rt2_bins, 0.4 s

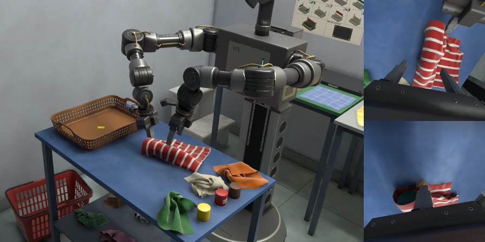R 512 -185 34, -7 24 -97, -96 -29 0, 0. L 531 -34 123, 7 -23 -97, -96 -29 0, 84. Base. Camera 1591 918 947, -67 -58 -47, -68 73 7

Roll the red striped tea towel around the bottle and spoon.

0 130 133 119 128 128 128 255 128 128 128 128 128 128 60 128 128 128
